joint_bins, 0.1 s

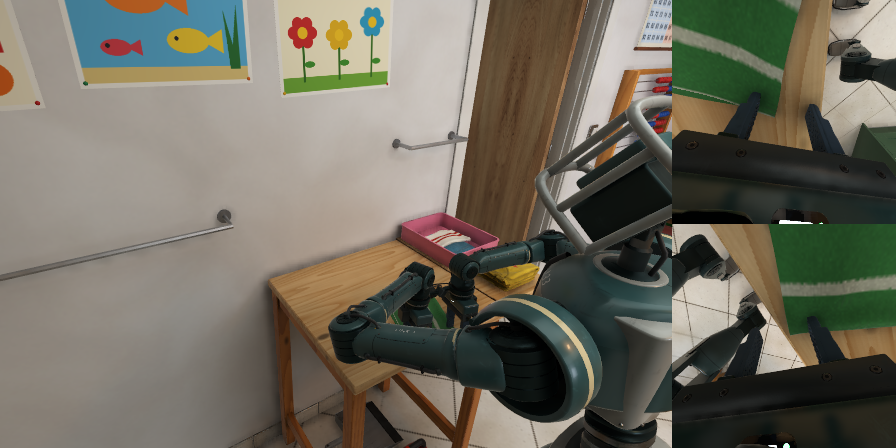R joints 69 28 -87 108 74 -90 7, 375 -68 16, -6 0 -100, 95 -30 -6, 56. L joints 68 26 -85 100 71 -90 -34, 417 66 15, -1 1 -100, -95 31 2, 56. Torso joints 412. Base. Camera -155 694 762, 76 -49 -43, -54 -84 1

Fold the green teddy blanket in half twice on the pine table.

128 132 128 130 128 129 118 130 127 126 129 129 127 127 138 130 128 128 128 128
